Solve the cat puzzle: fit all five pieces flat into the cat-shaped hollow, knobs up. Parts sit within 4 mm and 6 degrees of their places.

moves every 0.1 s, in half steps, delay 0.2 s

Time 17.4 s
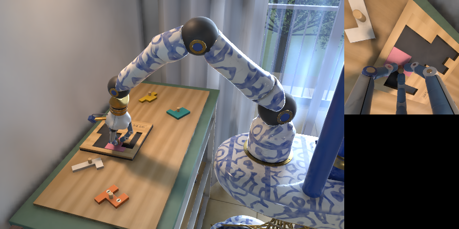C534 R447670463484598515527490596018t500482645i514508645m486508645e519561427

R511480403502484504500i503502501m497502501
R513494384504480504500i502501501m498501501
R514500376504478504500
R514500376502480504500
R514500378502480504500
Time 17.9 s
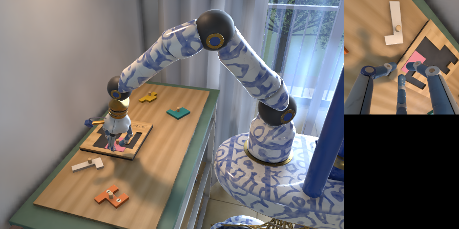C534 R449664440479597515514488598027t500479646i518511646m482510646e528556415

R512500378502478504500
R511500388502480504500
R511500405502484504500
R509500425500488504500
R507500445500490502500
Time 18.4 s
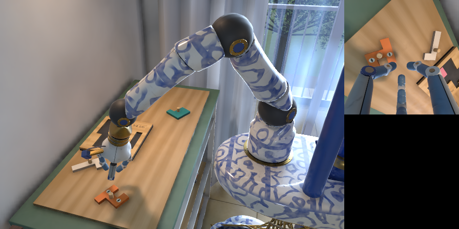C534 R452664409473595514496485599027t500478646i519511646m481511646e534556402

R503498472
hold
hold
R500500502
R500504502
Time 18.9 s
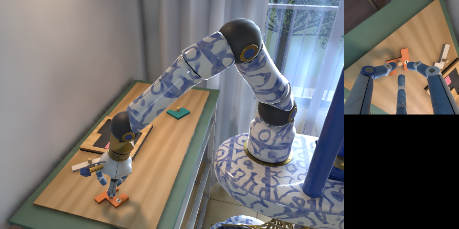C534 R453664399471595512490484598027t500478646i519511646m481511646e536556400

R496520504
R493536507t500502500i498499500m502499500
R494542505t500501500i497498499m503499499
R498538500t500505498i492495497m508496497
R500528500t500503500i497498500m503498500
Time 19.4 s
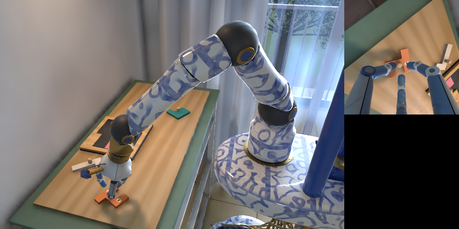C534 R452669400471595512490484598026t500479646i518510647m482510646e532559398

R500518502t500502499i497498499m503498499
R500510502t500506498i493496497m507496497
R500506500t500501501i501500501m499500501
Rt500502500i496498499m503498499
Rt500506498i491495496m508495496
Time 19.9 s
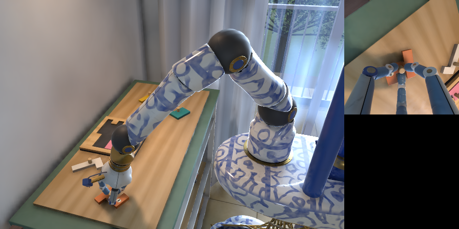C534 R452675400471595512490484598012t500484645i511506644m489507644e530562397

Rt500509495i485492491m515492491
Rt500507496i489494493m511494493
Rt500508497i489493494m511493494
Rt500508497m511493494
R500498500i489493494
Rt500509496i488493493m512493493
hold
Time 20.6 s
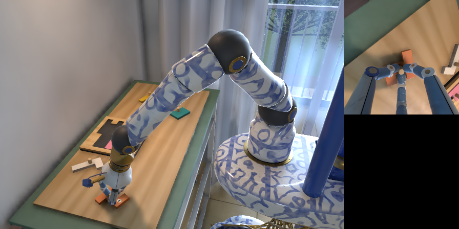C534 R452675400471595512490484598009t500486645i510506645m489506645e530562397

Rt500510495i488493492
Ri487492492m513492492
R500496500
R500480500
R500460504
R498444522500498500500
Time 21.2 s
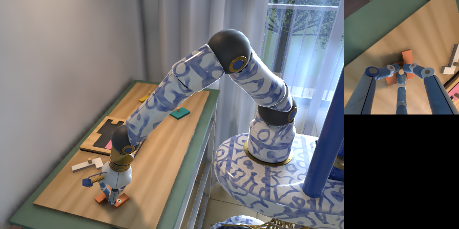C534 R452674400471595512490484598009t500486645i510506645m490506644e531561398

R492438545498494498500
R485456578498488496500
R478478605496486496500
R477492617495484494500
R478496621495484494500
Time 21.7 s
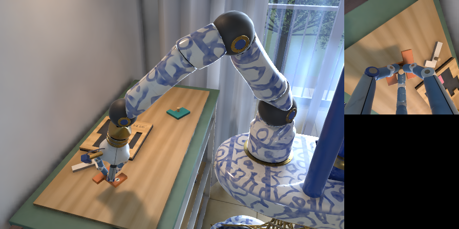C534 R449662415472596508483487598009t500486645i510505645m490506644e532554411

R477498619495484494500
R479500619495484494500
R477500619497484494500
R477500619497484494500t500511494
R479500617497484494500
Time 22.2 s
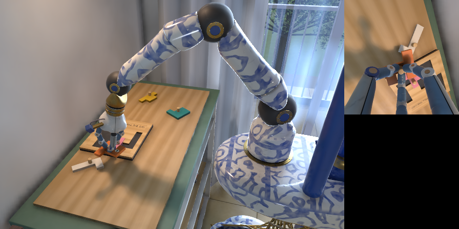C534 R444662446477597500467492594009t500486645i510505645m490506644e525556433

R479500619500484496500
R479500617500484496500
R479500613499484494500m512491492
R480502604499486494500
R484506588502488496500
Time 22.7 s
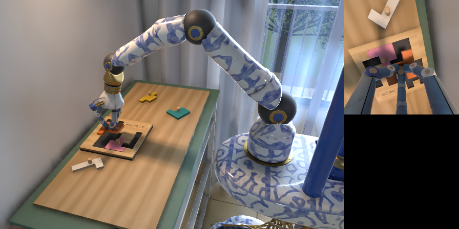C534 R438661477483598495453497588009t500486645i510505645m490506644e517566451

R488514565502490498500
R492518543
R496514522500498500500
hold
hold
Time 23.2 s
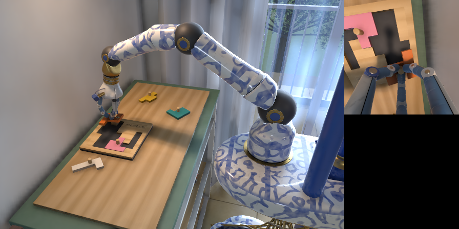C534 R436665493486599493447498585009t500486645i510505645m489506644e512576461

R500498498502500500500
hold
R500500500
R500506500496504504500
R498514500493506507500
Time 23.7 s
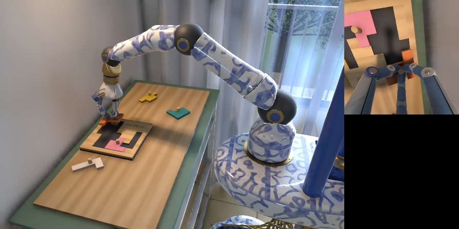C534 R436665493486599494446498584009t500486645i510505645m489506644e512576461

R500518500494504505500
R500520500
R500516500
R500512500
R500510500
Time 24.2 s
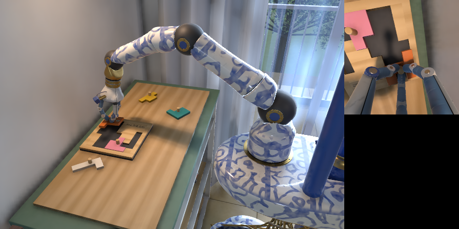C534 R435669493483598491449499586009t500486645i510505645m489506644e512577463

R500508500
R498504502t500512494i488493493m511491493
R498504502502500502500
R500506502505500506500
R502506500505500510500
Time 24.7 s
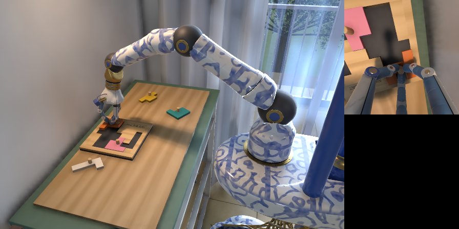C534 R435671493482598492449498586009t500486645i510506645m489506645e511578463

R504506500505500510500
R504508502505500508500
hold
hold
hold
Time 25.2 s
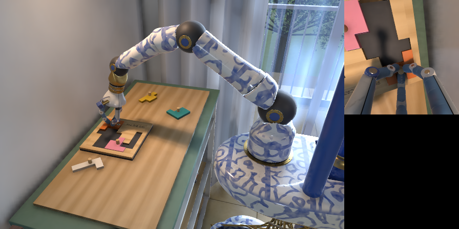C534 R436673493476597495449491586009t500486645i510505645m489505645e514574462

Rt500509495i491495495m509493495
R500498500t500503499i497498499m503498499
Rt500499500i501500500m499500500
Rt500499500i501501500m499501500
Rt500498499i501501499m498501499
R500496500i502501500m498501500
R500480500t500497500i503502500m497502500
R502464504500502500500
